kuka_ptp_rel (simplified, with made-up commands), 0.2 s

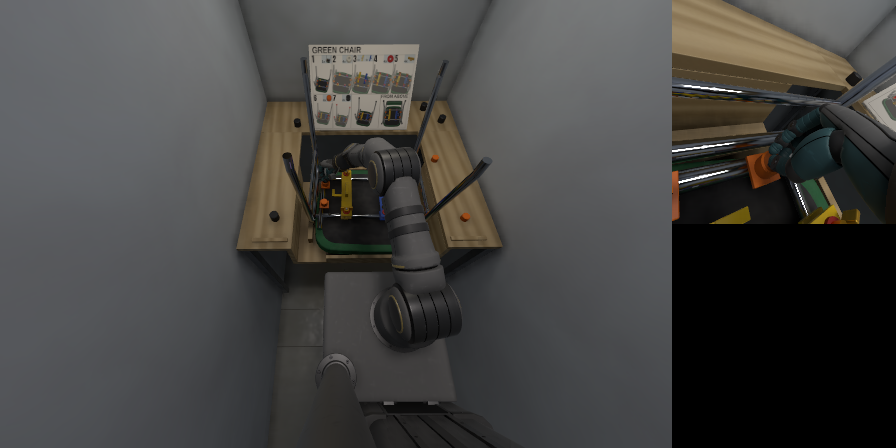R joints -10 63 2 72 58 28 -74, 594 202 114, -12 15 -98, 78 63 0, 0, tips 13 34 103, 19 45 104, 6 46 104. Torso joints 501. Base. Head 0 62. Camera 3 158 834, 47 0 -88, 0 -100 0

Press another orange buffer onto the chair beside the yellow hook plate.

PTP_REL {A1 0.30, A2 0.86, A3 0.45, A4 -0.34, A5 0.22, A6 -0.43, A7 -0.69}
SET_thumb({thumb_x 0.5, thumb_y 4.5, thumb_z -1.8})
SET_index({index_x -0.2, index_y -1.7, index_z -0.8})
SET_middle({middle_x -0.5, middle_y -1.3, middle_z -0.7})
